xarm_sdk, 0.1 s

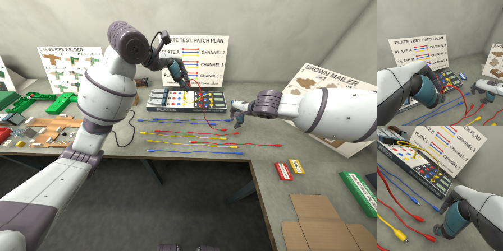R 678 -227 837, 0 -3 -100, 99 14 0, 19, tips 21 30 153, 22 86 154, 9 55 92. L 687 32 1047, -10 -50 -86, -99 13 4, 0, tips 22 -45 153, 25 -71 155, 9 -56 78. Base. Camera 222 3 1352, 63 3 -78, 4 -100 0
right.set_servo_cartesian([677.8, -227.1, 836.5, 180.0, 1.6, 97.8])
right.set_gripper_position(139)
right.move_thumb(21.3, 30.3, 153.2)
right.move_index(22.5, 85.7, 154.4)
right.move_middle(8.8, 54.6, 92.5)
left.set_servo_cartesian([686.9, 31.8, 1047.3, 177.5, -30.8, -96.2])
left.set_gripper_position(0)
left.move_thumb(22.0, -45.5, 152.9)
left.move_index(25.0, -71.5, 154.5)
left.move_middle(8.7, -56.0, 78.4)
base.move(0.0, 0.0, 0.0)

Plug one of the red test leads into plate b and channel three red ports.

right.set_servo_cartesian([679.5, -229.7, 838.2, 180.4, 1.3, 99.3])
right.set_gripper_position(122)
right.move_thumb(21.4, 31.3, 153.2)
right.move_index(22.5, 82.9, 154.4)
right.move_middle(8.8, 54.6, 92.6)
left.set_servo_cartesian([689.7, 17.0, 1063.1, 177.6, -30.8, -96.3])
left.move_thumb(25.2, -61.5, 147.8)
left.move_index(27.1, -57.0, 149.2)
left.move_middle(8.7, -56.0, 78.2)
